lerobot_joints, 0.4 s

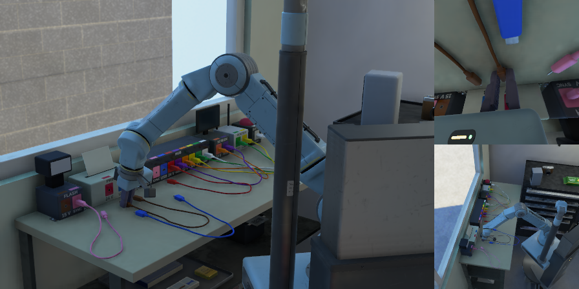R joints -51 41 8 93 -25 38 13, 404 498 14, 18 18 -97, -72 69 0, 11. Torso joints 403. Base. Camera -1134 526 651, 94 -17 -29, -18 -98 1
{"j1.pos": -50.8, "j2.pos": 41.2, "j3.pos": 8.3, "j4.pos": 92.7, "j5.pos": -25.2, "j6.pos": 37.7, "j7.pos": 12.6, "grip.pos": 16, "t1.pos": 403.0, "forward.pos": 0.0, "left.pos": 0.0, "turn_left.pos": 0.0}

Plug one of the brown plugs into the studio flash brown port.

{"j1.pos": -50.7, "j2.pos": 37.7, "j3.pos": 8.9, "j4.pos": 92.1, "j5.pos": -25.4, "j6.pos": 42.6, "j7.pos": 10.9, "grip.pos": 0, "t1.pos": 403.0, "forward.pos": 0.0, "left.pos": 0.0, "turn_left.pos": 0.0}
